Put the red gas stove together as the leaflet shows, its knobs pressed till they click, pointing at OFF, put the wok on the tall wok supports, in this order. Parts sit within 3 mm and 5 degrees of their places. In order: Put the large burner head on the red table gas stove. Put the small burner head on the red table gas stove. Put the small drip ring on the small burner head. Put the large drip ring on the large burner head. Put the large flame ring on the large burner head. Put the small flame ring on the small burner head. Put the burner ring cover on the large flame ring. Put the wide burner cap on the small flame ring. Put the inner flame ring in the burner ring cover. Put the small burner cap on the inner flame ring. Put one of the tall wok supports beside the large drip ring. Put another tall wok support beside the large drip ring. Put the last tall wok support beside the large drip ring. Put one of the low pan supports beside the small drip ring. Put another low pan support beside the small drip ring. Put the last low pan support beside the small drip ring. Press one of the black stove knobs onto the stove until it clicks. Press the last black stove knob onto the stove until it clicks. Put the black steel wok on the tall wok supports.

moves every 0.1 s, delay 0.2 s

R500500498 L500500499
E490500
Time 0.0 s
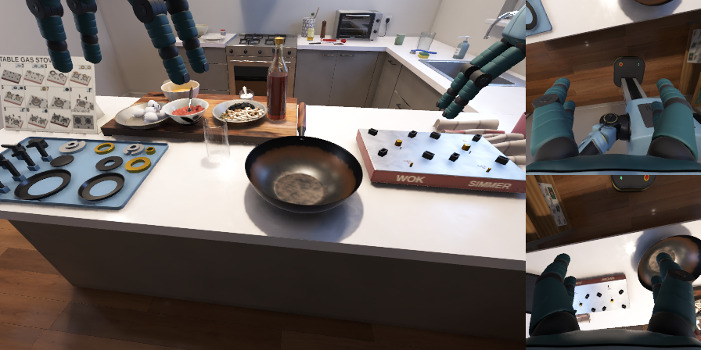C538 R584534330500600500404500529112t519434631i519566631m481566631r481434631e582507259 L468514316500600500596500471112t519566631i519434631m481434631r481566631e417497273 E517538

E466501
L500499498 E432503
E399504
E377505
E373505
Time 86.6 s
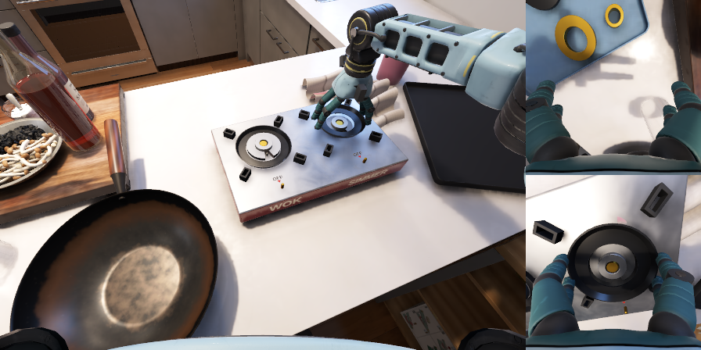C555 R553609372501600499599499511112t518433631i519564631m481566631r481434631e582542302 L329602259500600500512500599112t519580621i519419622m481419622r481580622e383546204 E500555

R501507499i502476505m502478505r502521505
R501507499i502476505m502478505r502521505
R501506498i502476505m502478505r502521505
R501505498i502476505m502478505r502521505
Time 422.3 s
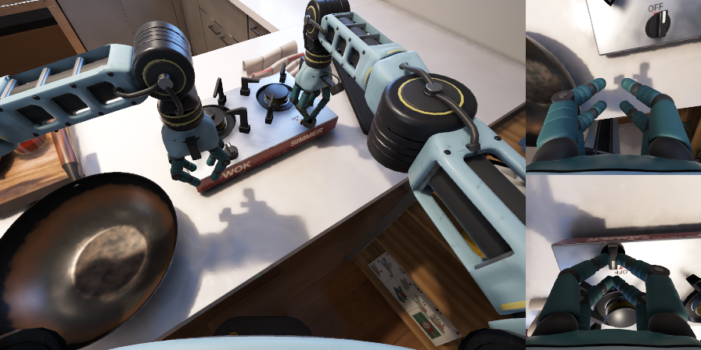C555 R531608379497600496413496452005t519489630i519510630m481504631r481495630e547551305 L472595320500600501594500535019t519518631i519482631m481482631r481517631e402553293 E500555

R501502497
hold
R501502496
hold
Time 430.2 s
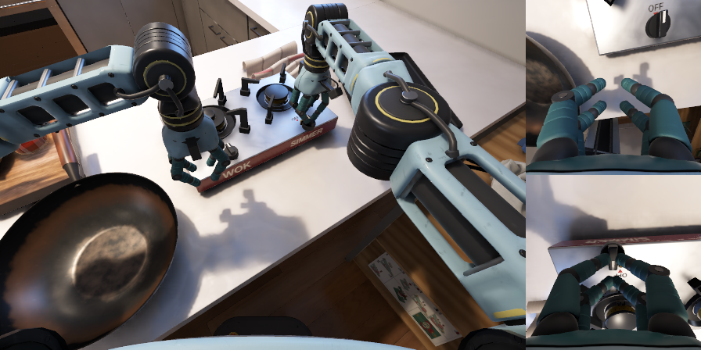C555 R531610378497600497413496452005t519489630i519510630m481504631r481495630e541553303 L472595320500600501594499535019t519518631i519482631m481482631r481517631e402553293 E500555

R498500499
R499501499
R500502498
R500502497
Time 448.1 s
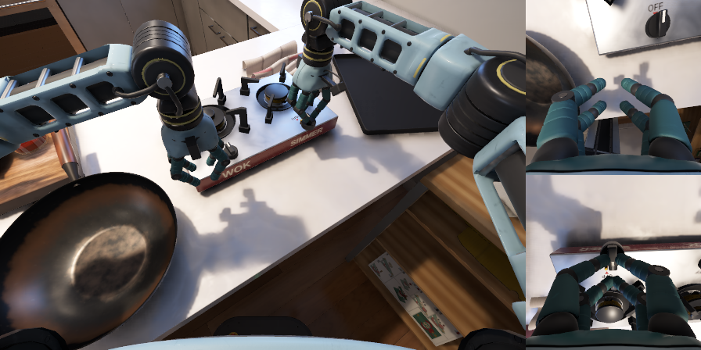C555 R527601368498600497413496450005t518489629i519510630m481504631r481495630e570546305 L472595320500600501594499535019t519518631i519482631m481482631r481517631e402554293 E500555

hold
R500500498
hold
hold
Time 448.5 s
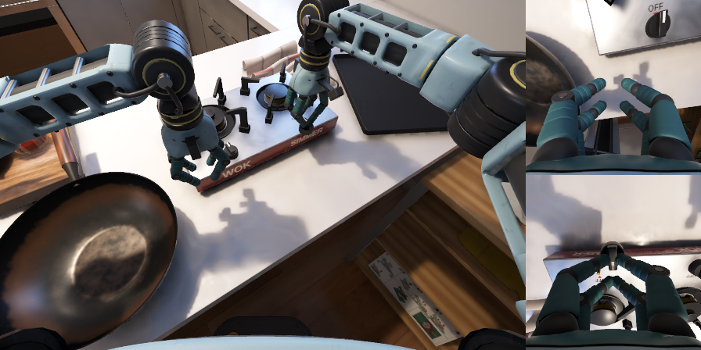C555 R526601365498600496413496450005t518489629i519510630m481504631r481495630e572546305 L472595320500600500594500535019t519518631i519482631m481482631r481517631e402554293 E500555

hold
R502500498
hold
hold
hold
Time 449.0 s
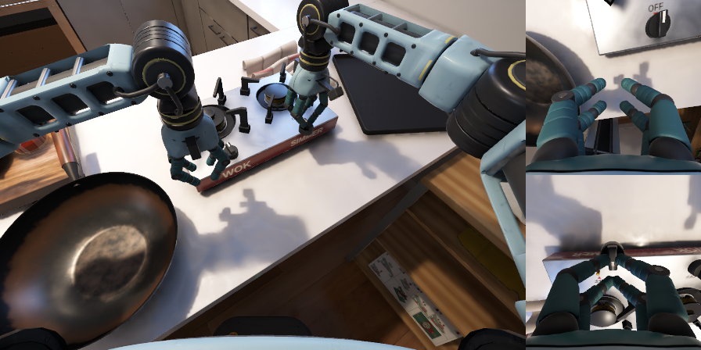C555 R526601365498600495413495450005t518489629i519510630m481504631r481495630e572546305 L472595320500600501594500535019t519518631i519482631m481482631r481517631e402554293 E500555

hold
B503500500
B513500500
B524500500
B530500500
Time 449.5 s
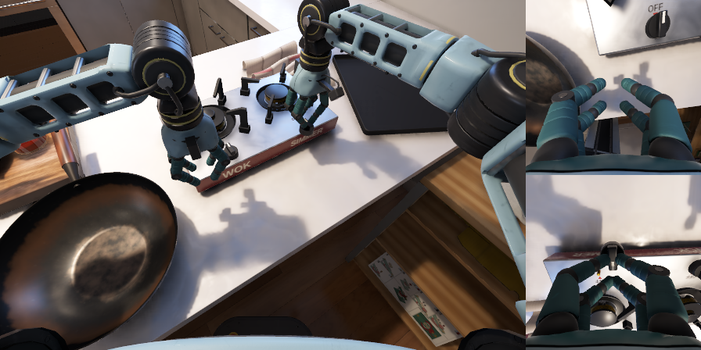C555 R526601365498600495413496450005t518489629i519510630m481504631r481495630e572546305 L472595320500600501594499535019t519518631i519482631m481482631r481517631e402554294 E500555

B527500500
B517500500
hold
hold
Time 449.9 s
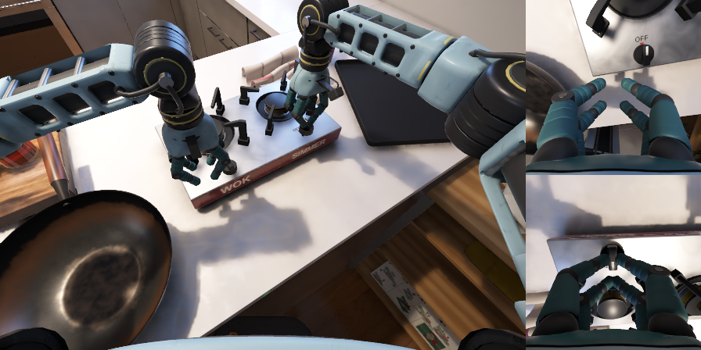C555 R526602364498600494413495450005t518489629i519510630m481504631r481495630e572546302 L472595319500600500594500535019t519518631i519482631m481482631r481517631e402553290 E500555

hold
hold
hold
hold
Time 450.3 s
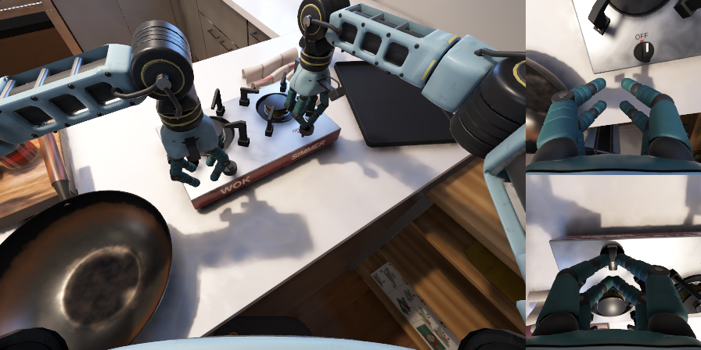C555 R526601365498600496413496450005t518489629i519510630m481504631r481495630e573546306 L472594320500600501594499535019t519518631i519482631m481482631r481517631e401554295 E500555

hold
hold
hold
hold
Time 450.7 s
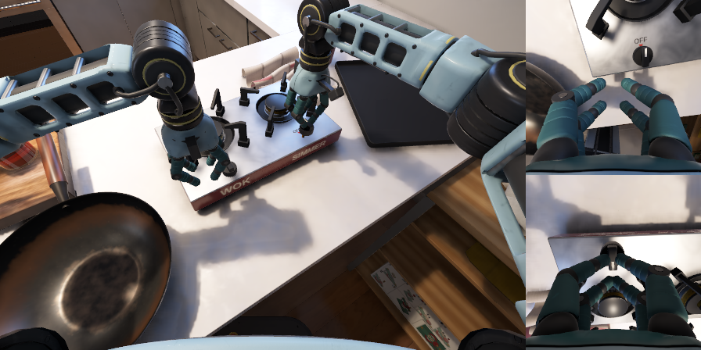C555 R526602365498600495413495450005t518489629i519510630m481504631r481495630e572546304 L472595320500600500594500535019t519518631i519482631m481482631r481517631e402554293 E500555

hold
hold
hold
hold
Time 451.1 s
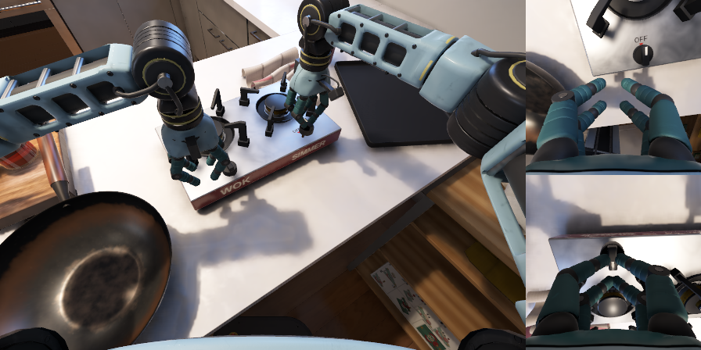C555 R526602365498600495413495450005t518489629i519510630m481504631r481495630e572546305 L472595320500600500594500535019t519518631i519482631m481482631r481517631e402554293 E500555

R500501500
R500503502
R499505503
R500505504500500499500
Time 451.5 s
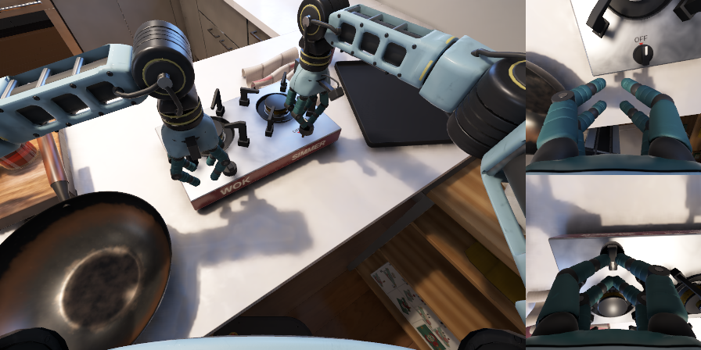C555 R526602365498600495413495450005t518489629i519510630m481504631r481495630e572546305 L472595320500600501594500535019t519518631i519482631m481482631r481517631e402554293 E500555

R499505503
R499505503
R499505503
R500506503
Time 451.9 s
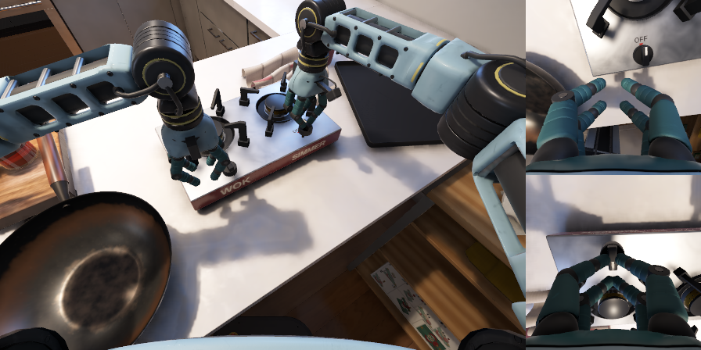C555 R526604366498600495413496450005t518489629i519510630m481504631r481495630e570547305 L472595320500600501594500535019t519518631i519482631m481482631r481517631e402554293 E500555

R500506502
R500506500
R501507499
R501507499
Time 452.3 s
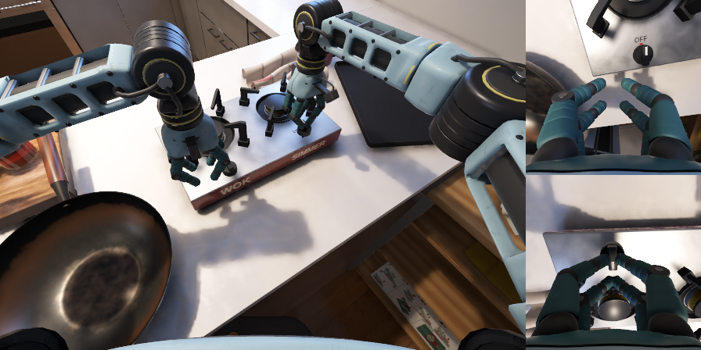C555 R525606368498600495413496450005t518489629i519510630m481504631r481495630e568548305 L472595320500600501594500535019t519518631i519482631m481482631r481517631e402554293 E500555

R501507499
R501506499
R501505499
R501504499
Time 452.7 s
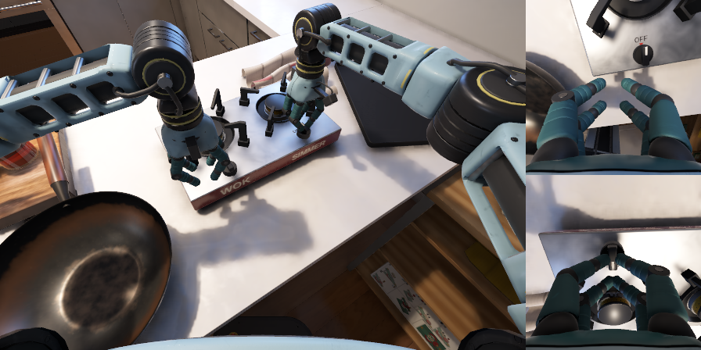C555 R525608368499600495413496450005t518489629i519510630m481504631r481495630e567549306 L472595320500600501594500535019t519518631i519482631m481482631r481517631e402554293 E500555

hold
hold
R500501499
R500503499
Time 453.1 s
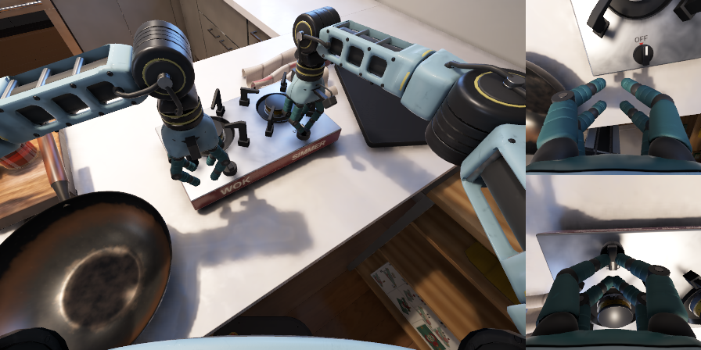C555 R526609368499600495413496450005t518489629i519510630m481504631r481495630e567550306 L472595320500600501594499535019t519518631i519482631m481482631r481517631e402554294 E500555

R500505499
R500506499
R500508499
R500510499i501459465
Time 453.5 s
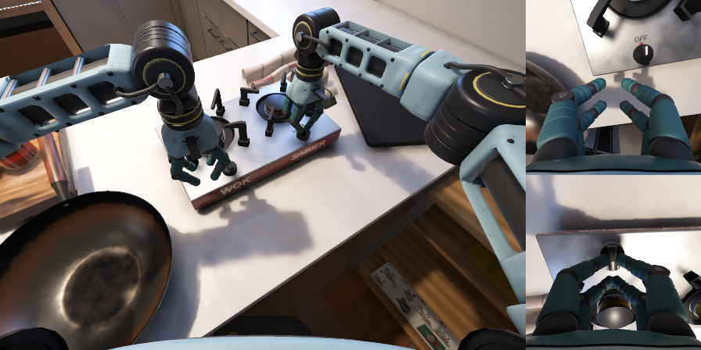C555 R525609368499600495413496450005t518489629i519510630m481504631r481495630e567550306 L472595320500600501594499535019t519518631i519482631m481482631r481517631e402554294 E500555

R500511499i501459465
R500513499i501459465
R500514499
R501501500500500500500
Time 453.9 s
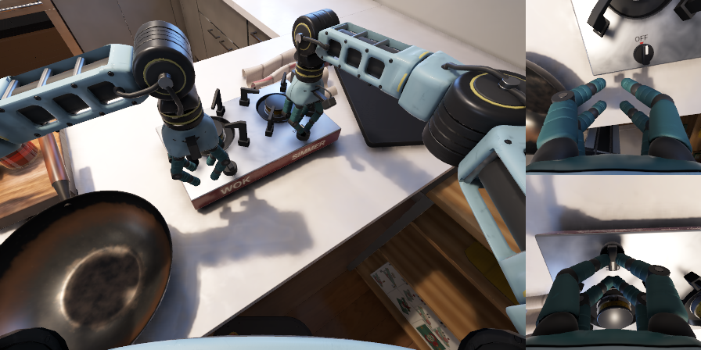C555 R525610369499600495413496450005t518489629i519510630m481504631r481495630e566551307 L472595321500600501594499535019t519518631i519482631m481482631r481517631e402554294 E500555

hold
hold
hold
hold
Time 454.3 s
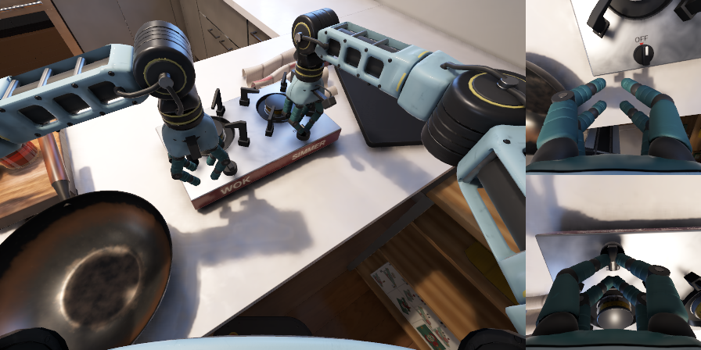C555 R526610368499600494413497450005t518489629i519510630m481504631r481495630e566550306 L472595321500600500594499535019t519518631i519482631m481482631r481517631e402554294 E500555

R500501500
hold
R500499500
R500498500
R500496500
R500495500
hold
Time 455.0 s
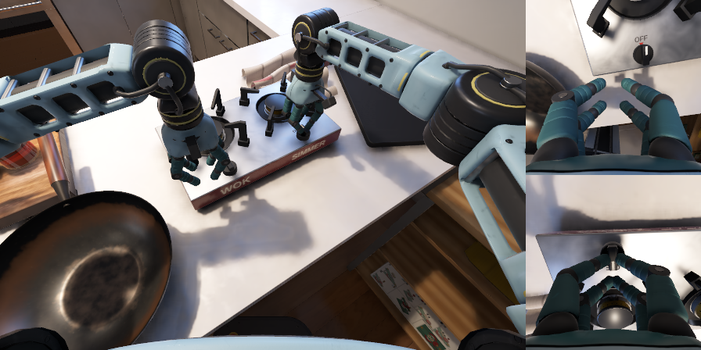C555 R525609368499600495413497450005t518489629i519510630m481504631r481495630e567550306 L472595320500600501594499535019t519518631i519482631m481482631r481517631e402554294 E500555

hold
Rt500521488i500467478m500467475r500532476
Rt500506498i500489496m500489495r500511495
Rt500499500i500501500m500501500r500499500
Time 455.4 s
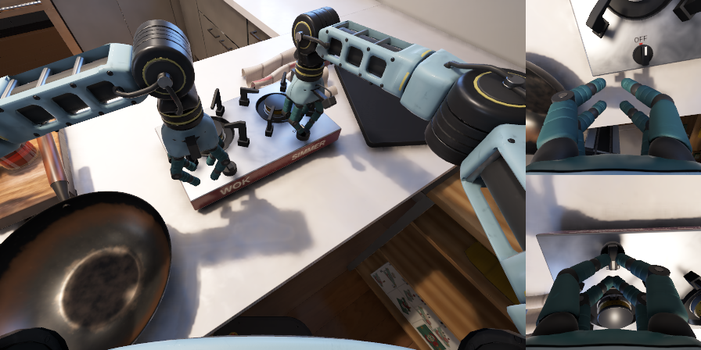C555 R525609368499600495413496450005t518489629i519511630m481504631r481495630e567550306 L472595320500600501594500535019t519518631i519482631m481482631r481517631e402554293 E500555

R500496499t500497500i500503500m500503500r500497500
R500496499t500495499i500505499m500506499r500494499
R500496498t500489501i500509500m500514500r500487500
R501488498500501500500t500491501i500508500
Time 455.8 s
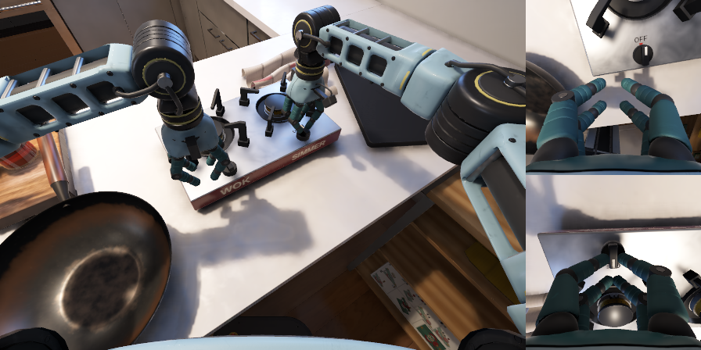C555 R525608368499600495413496450012t518486629i519514631m481507631r481491631e567550306 L472595320500600501594500535019t519518631i519482631m481482631r481517631e402554293 E500555

R501478498501504500500t500496501i500504500m500510500
R500463496502515500500t500500501i500501500m500505500
R499453492503525499500
R496449486504532499500
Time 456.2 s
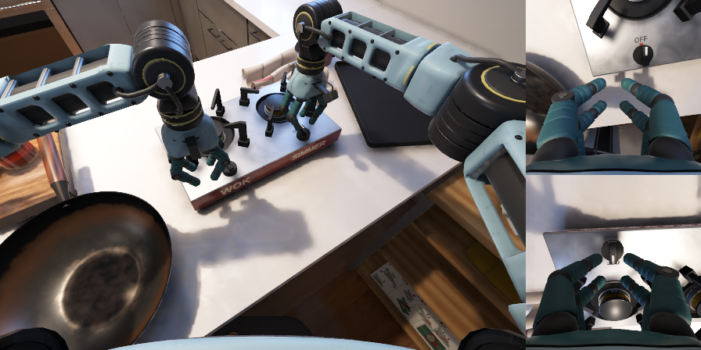C555 R525604368499600495412497452027t518478630i519521631m481519631r481480631e567548305 L472595320500600500594500535019t519518631i519482631m481482631r481517631e402554293 E500555

R495453480503531498500
R493465477502523499500
R493478476501514499500
R494490482
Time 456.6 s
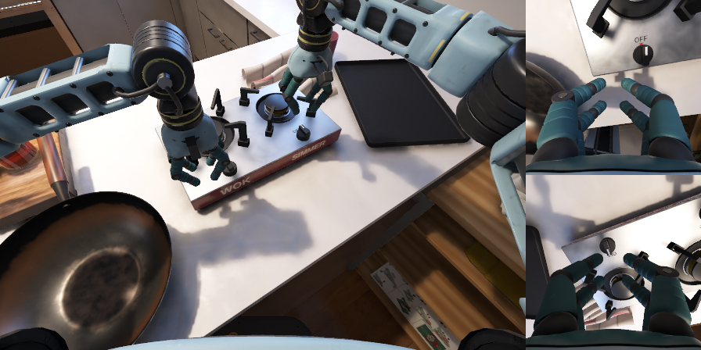C555 R524589364499600500402499482026t518479631i519521631m481521631r481479631e572541304 L472595320500600500594499535019t519518631i519482631m481482631r481517631e402554293 E500555

hold
hold
hold
hold
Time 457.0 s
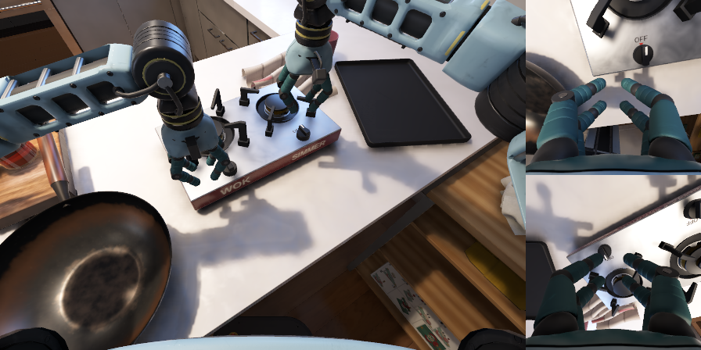C555 R522585359500600501400500491026t518479631i519521631m481521631r481479631e575538303 L472595320500600500594500535019t519518631i519482631m481482631r481517631e402554293 E500555

hold
B498500506
B496499517
B492498530
B489497542
R500498497 B486497553
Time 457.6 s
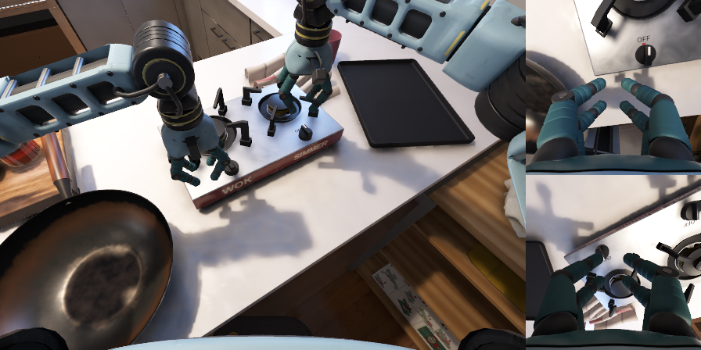C555 R522586359500600500400500491026t518479631i519521631m481521631r481479631e574538303 L472595320500600500594500535019t519518631i519482631m481482631r481517631e401554291 E500555

B484497563
B482496570
B481495575
B480495579
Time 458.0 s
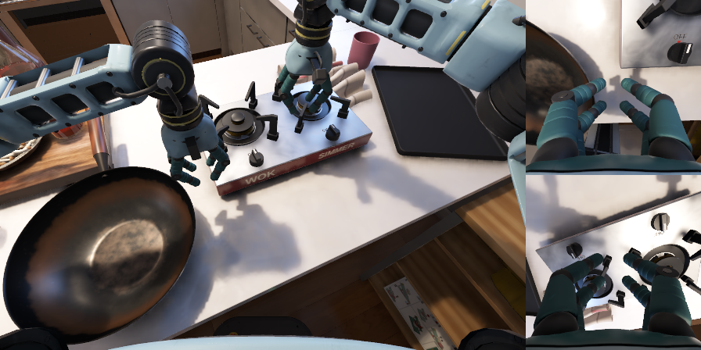C555 R522585359500600501400500490026t518479631i519521631m481521631r481479631e575538303 L472595320500600501594500535019t519518631i519482631m481482631r481517631e401554293 E500555

B480495581
B480495580
B480495577
B481495572
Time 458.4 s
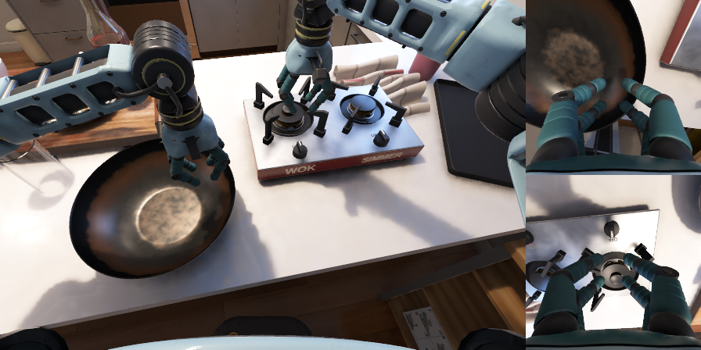C555 R522585359500600500400500491026t518479631i519521631m481521631r481479631e575538303 L472595320500600501594499535019t519518631i519482631m481482631r481517631e402554293 E500555

B483496565
B486496556
B489497545
B492498534
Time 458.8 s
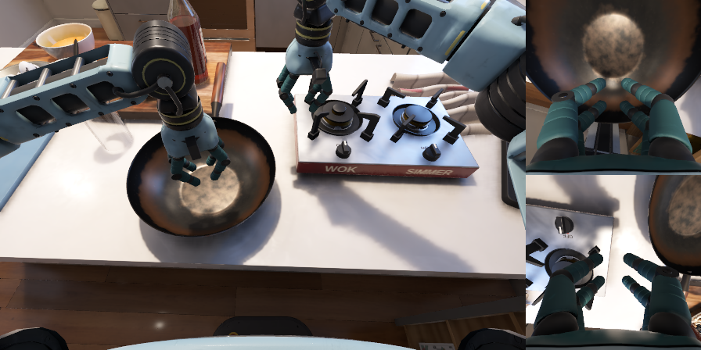C555 R522585359500600501400500491026t518479631i519521631m481521631r481479631e575538303 L472595320501600501594499535019t519518631i519482631m481482631r481517631e402554294 E500555

B494499522
hold
hold
hold
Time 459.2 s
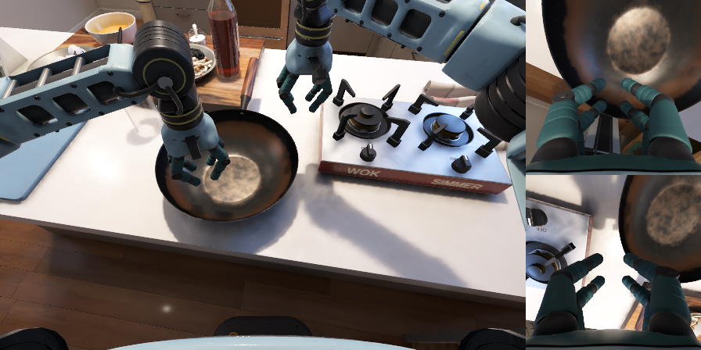C555 R522585359500600500400500491026t518479631i519521631m481521631r481479631e575538303 L472595320500600501594499535019t519518631i519482631m481482631r481517631e402554294 E500555

hold
hold
hold
R495501490500499500500 L495496503500502500500t500503500i500497500m500497500r500504500
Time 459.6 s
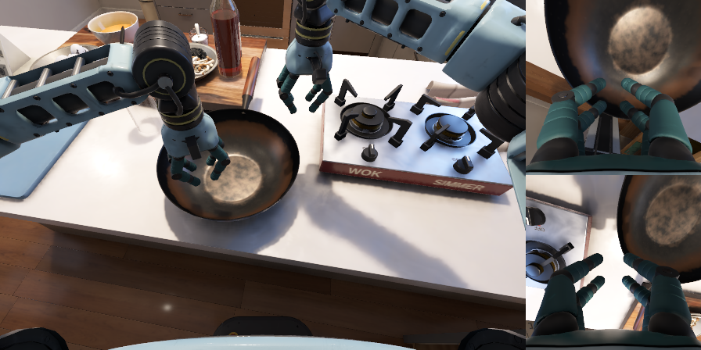C555 R522585359500600500400500491026t518479631i519521631m481521631r481479631e575538303 L472595320500600500594500535019t519518631i519482631m481482631r481517631e402554293 E500555

R490505482500497500500 L489493510500504500500
R487514477500492500500 L480493520500509500500r500503500
R487522478500487500500 L471495529500513500500
R490526483499487500500 L464498536500517500500
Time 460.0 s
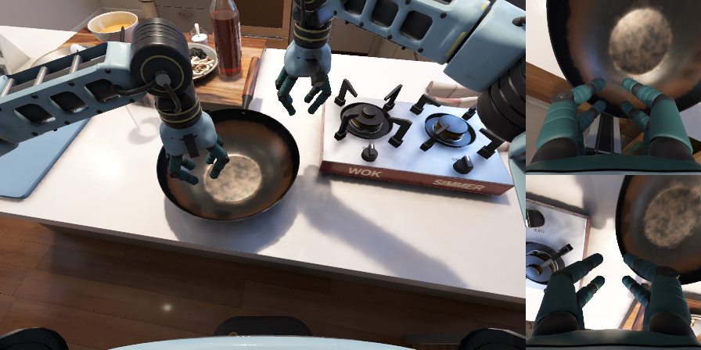C555 R520586356500600501401500489026t518479631i519521631m481521631r481479631e576539303 L470594322500600500595499532024t519520631i519480631m481480631r481520631e400553292 E500555

R494526489499489500500 L459499541500520500500
R497519494 L456500544501525500500
L456500544501529501500
R501503498 L459500541501529501500
